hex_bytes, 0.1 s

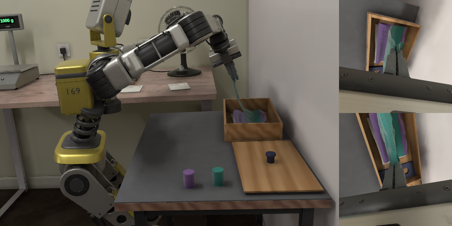R 231 279 1338, 38 91 16, 92 -37 -12, 2. L 250 280 1482, 36 93 -4, 92 -36 -12, 2. Base. Camera 491, -2 29 96, 100 7 0

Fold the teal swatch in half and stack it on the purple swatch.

7E473C8898507F080BFE97F573888E84A807802FFF800800800
